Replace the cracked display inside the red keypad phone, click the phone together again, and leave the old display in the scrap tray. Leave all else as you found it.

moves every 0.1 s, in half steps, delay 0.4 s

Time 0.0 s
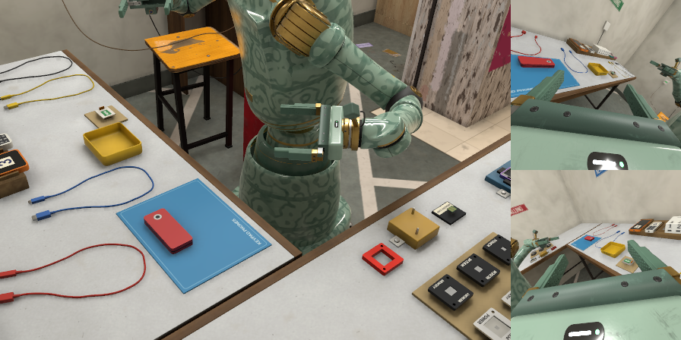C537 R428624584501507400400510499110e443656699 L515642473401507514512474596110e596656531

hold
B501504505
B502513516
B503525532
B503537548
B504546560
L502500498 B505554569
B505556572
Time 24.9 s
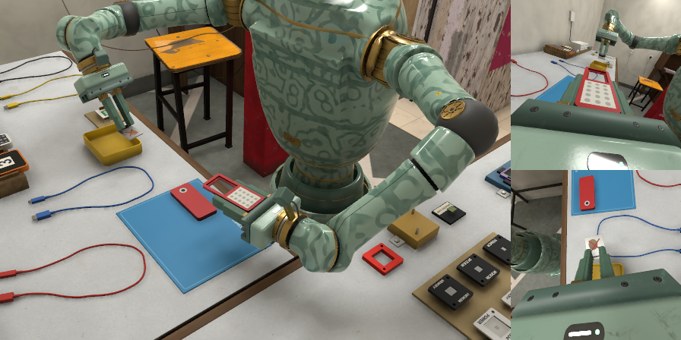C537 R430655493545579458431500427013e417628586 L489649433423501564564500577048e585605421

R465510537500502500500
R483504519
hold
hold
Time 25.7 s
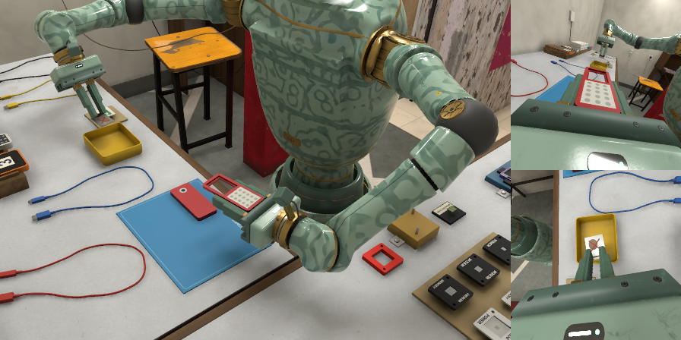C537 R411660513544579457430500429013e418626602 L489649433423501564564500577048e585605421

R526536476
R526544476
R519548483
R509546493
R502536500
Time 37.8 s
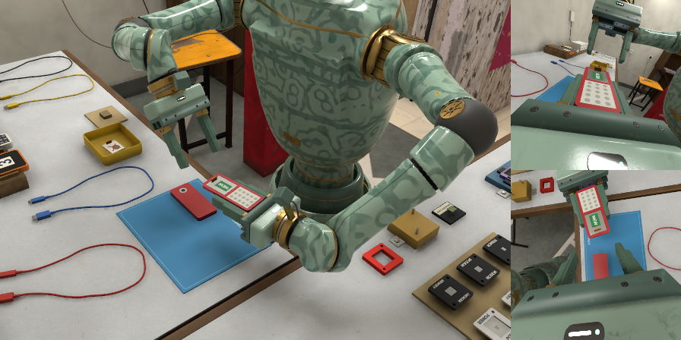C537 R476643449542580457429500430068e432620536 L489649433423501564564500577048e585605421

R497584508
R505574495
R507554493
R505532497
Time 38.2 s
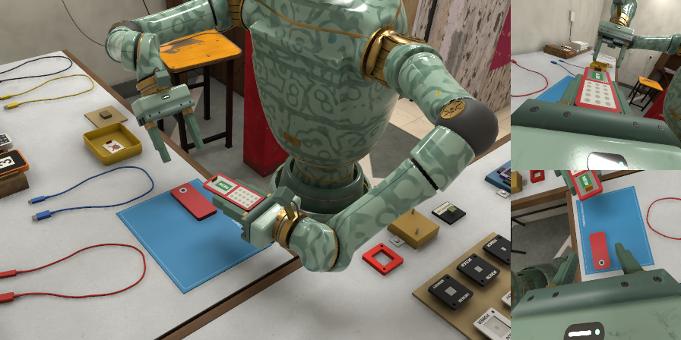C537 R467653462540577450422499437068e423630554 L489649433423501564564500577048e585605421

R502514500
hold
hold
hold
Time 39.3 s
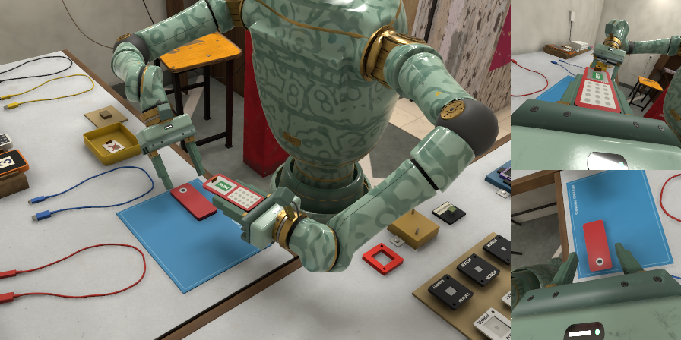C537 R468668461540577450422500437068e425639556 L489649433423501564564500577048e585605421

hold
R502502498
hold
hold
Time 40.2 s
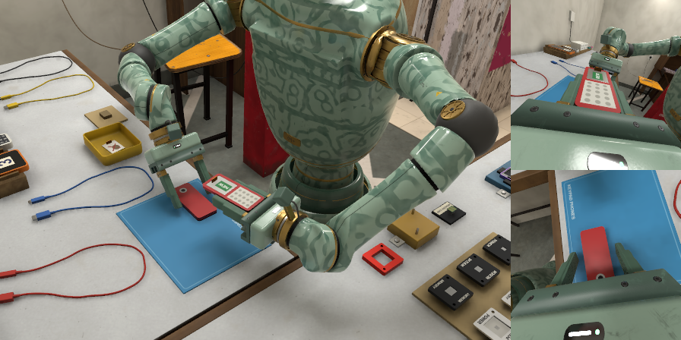C537 R472675455540577450422500437068e429643551 L489649433423501564564500577048e585605421

R500490500500500500490
R500474502500500500490
R500448502
R502424502
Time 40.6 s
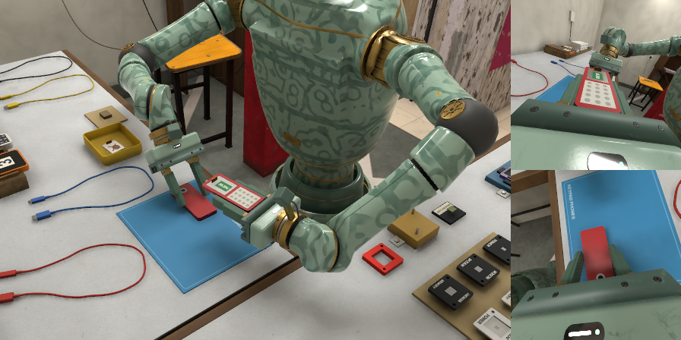C537 R473675455540577450422500437047e429643551 L489649433423501564564500577048e585605421

R502408500
R502402500
R505400495500498500500
R512408486500494500500
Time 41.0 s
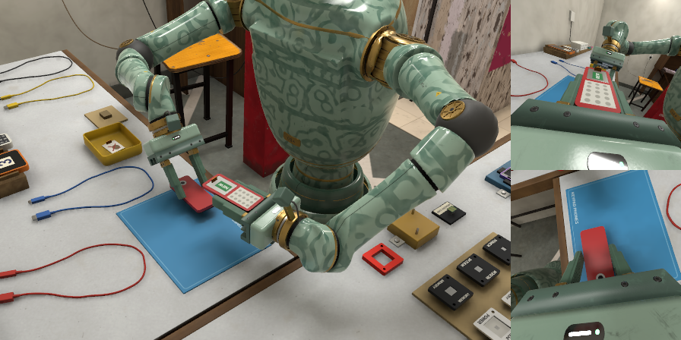C537 R472666455540577450422500437047e427638550 L489649433423501564564500577048e585605421

R524430467500490500500
R537460447500486500500
R547486437500482500500
R547496435498480500500e556490430
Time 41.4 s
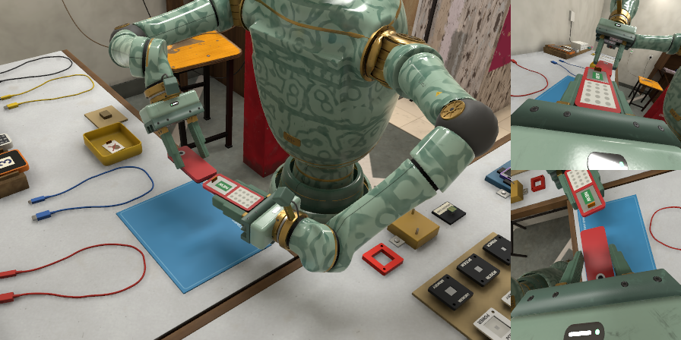C537 R473646454541577451423500436047e427626545 L489649433423501564564500577048e585605421

R542500442498484500500
R532504457498488500500
R521502473498492500500
R508500489
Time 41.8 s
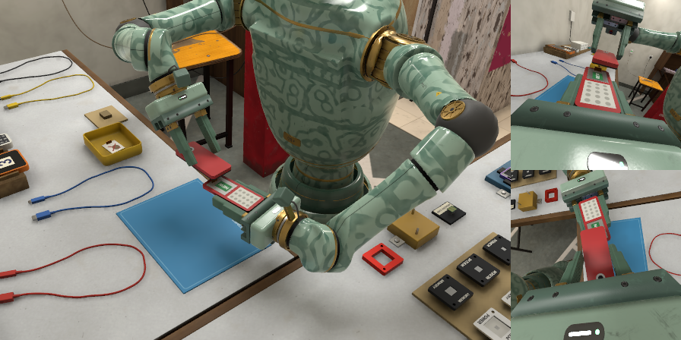C537 R482641441547577457432501427047e436620531 L489649433423501564564500577048e585605421

R502500498500500500500
hold
hold
hold
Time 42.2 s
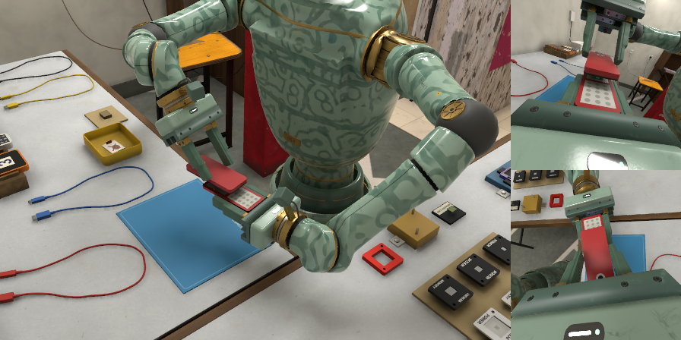C537 R487641435550577460436501423047e442619525 L489649433423501564564500577048e585605421

R514500490
R528500478
R537502470
R535504471
R521510483
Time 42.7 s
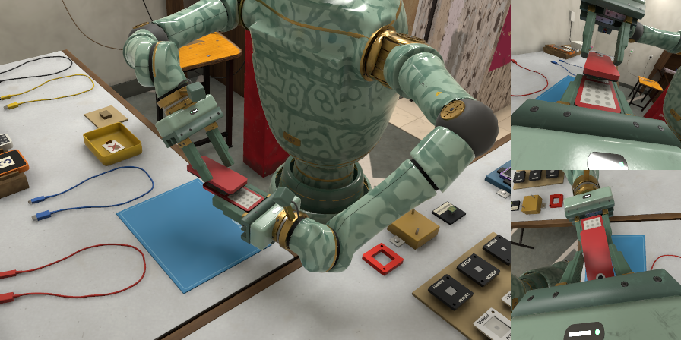C537 R487641435550577460436501423047e443619525 L489649433423501564564500577048e585605421

R509516493
R500520500
R500522502
R498526502
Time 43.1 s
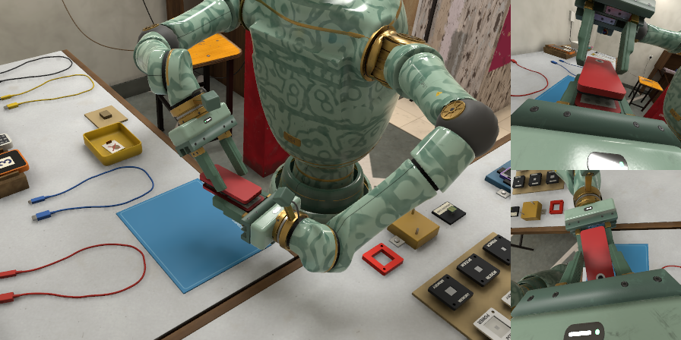C537 R494643429549577460436501423047e449618520 L489649433423501564564500577048e585605421

R498534502
R498538502502502502500
R498542502
R496538499
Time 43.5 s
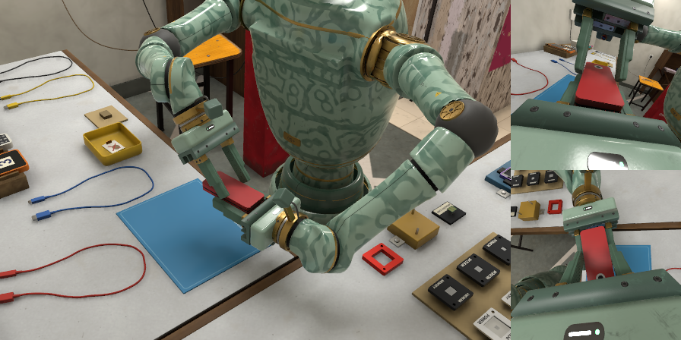C537 R494646429550577460436501423047e450620519 L489650433423502563563500577048e585605421

R496532499
R496520499
R496508501
R498498500
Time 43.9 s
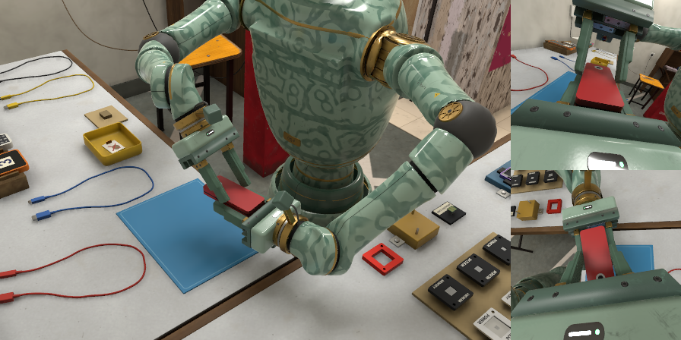C537 R495649429551575459436501423048e449623520 L490652433423503563563499577048e584606421

R498490500
R498486500
R500484500
R500486500
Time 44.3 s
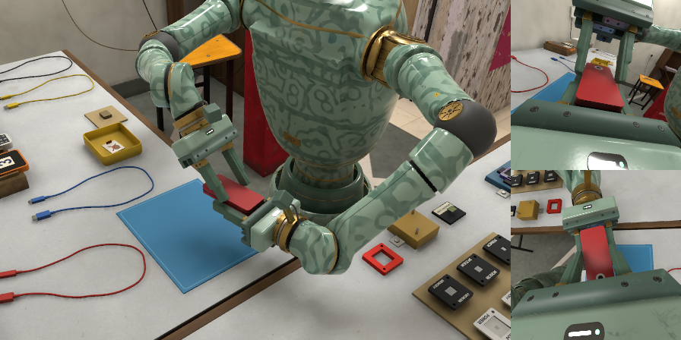C537 R494647429551576459436501423047e449622520 L489651433423502563563499577048e584605421

hold
hold
hold
hold
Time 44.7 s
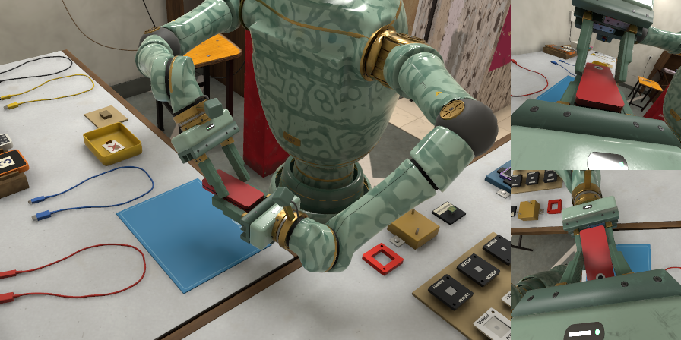C537 R494645429549577460436501423047e450619519 L489648433423500564564499577048e585605421

R500502502
R498510502498500498500
R498518502
R498522500
R500528500
R498532500
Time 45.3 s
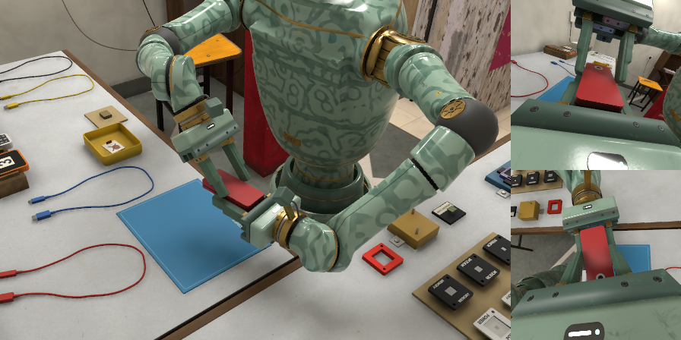C537 R494645429549577460436501423047e450619519 L489649433423501564564500577048e585605421

R498536502
R498540502
hold
R496532499
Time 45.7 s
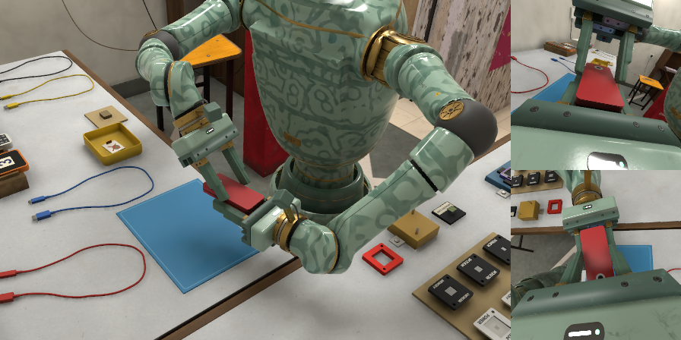C537 R494647429551576459436501423047e449621520 L490651433423503563563499577048e585605421

R496522499503502505500
R496510499
R496498499
R498490500
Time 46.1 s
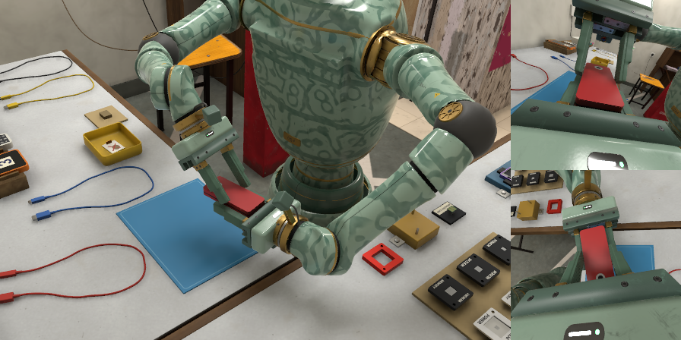C537 R495649429552575459437501423047e449623520 L490652433423504563563499577048e584606421

R498484500
R500480500
R500484500
hold
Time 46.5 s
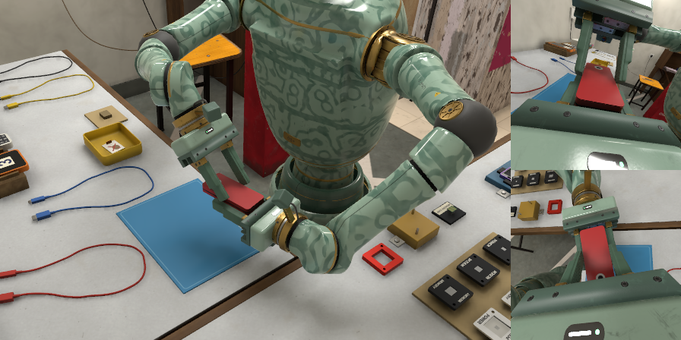C537 R494646429550576459436501423047e449620520 L489650433423502564564499577048e584605421

hold
hold
hold
R500502502
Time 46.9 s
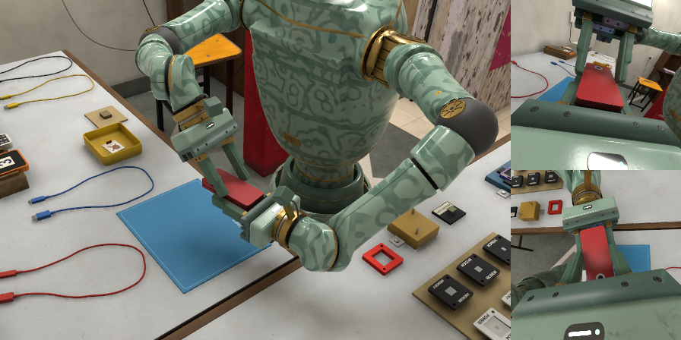C537 R494645429549577460436501423047e450619519 L489648433423500564564499577048e585605421

R500510502
R498520502e500522502
R498526500
R498532500
R498536500
R498542502
R498546502
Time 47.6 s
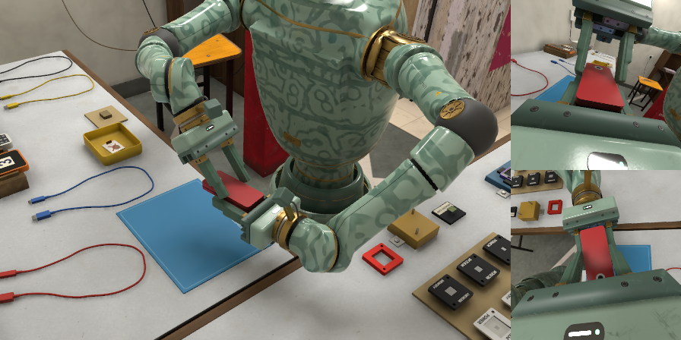C537 R494646429550576459436501423047e449621520 L489649433423501564564499577048e585605421

hold
R496536499
R496524499
R496510499
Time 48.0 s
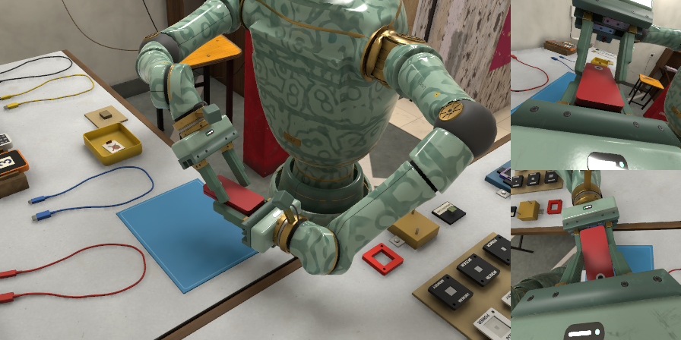C537 R495648429552575459436501423047e449623520 L490652433423503563563499577048e584606421

R496498499
R498488500
R498482500
R500478500
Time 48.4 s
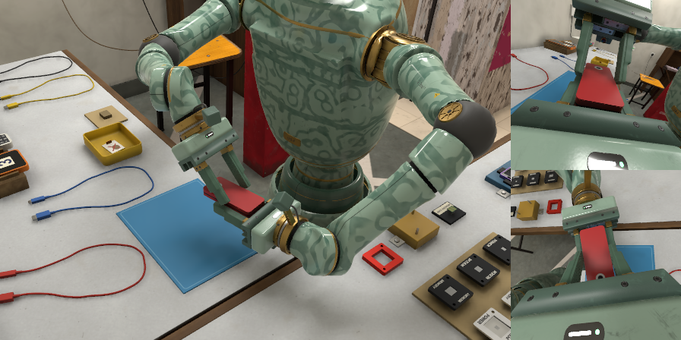C537 R494649429552575458436501423047e449623520 L490652433423503563563499577048e584606421

R500482500
hold
L502506502498500500500
hold
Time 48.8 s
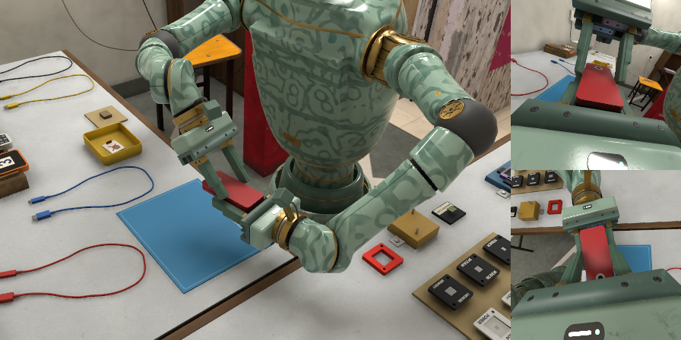C537 R494645429550577460436501423047e450620519 L489648433423500564564499577048e585605421

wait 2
R500488502
R500486502
hold
L502500502
hold
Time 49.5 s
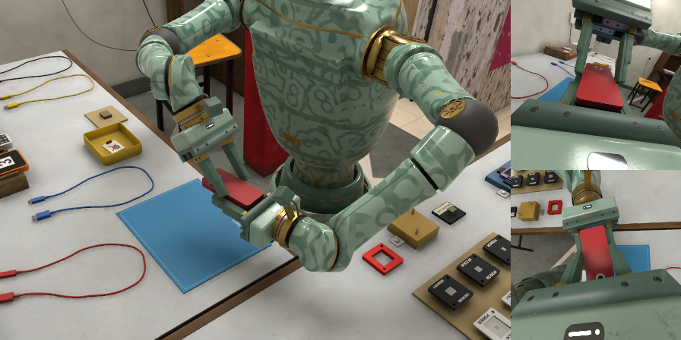C537 R494645429549577460436501423047e450619519 L489648433423500564564500577048e585605421

hold
hold
hold
hold
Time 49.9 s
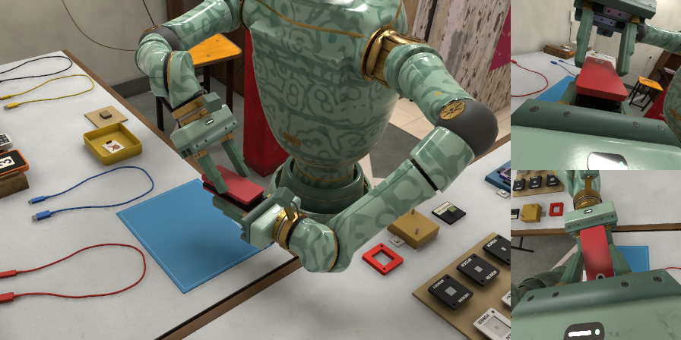C537 R494643429550576459436501423047e450619519 L489649433423500564564500577048e585605421

R500498502503500494500
R498500502506500489500
R498502502506500489500
R500506500505500493500
R502504500
R504502499
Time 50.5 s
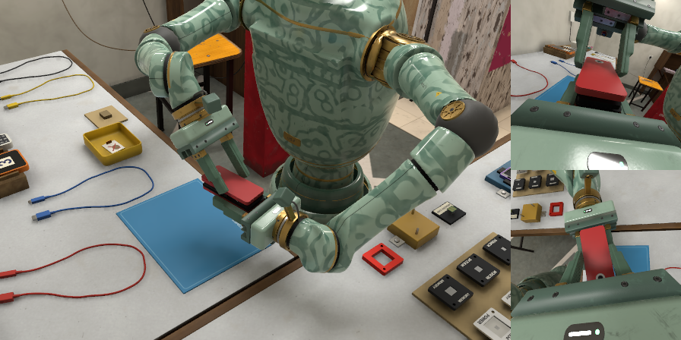C537 R494643429551576460436502423047e450619519 L490649433423500564564500577048e585605421

R504502499502500502500
R504502501503500505500
R504502503503500505500
R504500503
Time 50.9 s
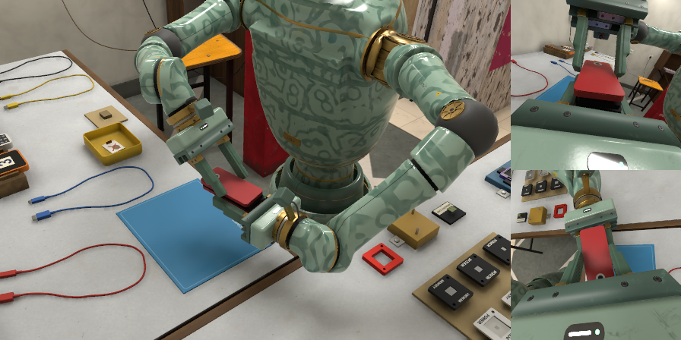C537 R494644428555575463436509424047e451620519 L489649433423500564564500577048e585605421

R503500505497500504500
R503500505495500505500
R502500502493500507500
R502502502491500507500
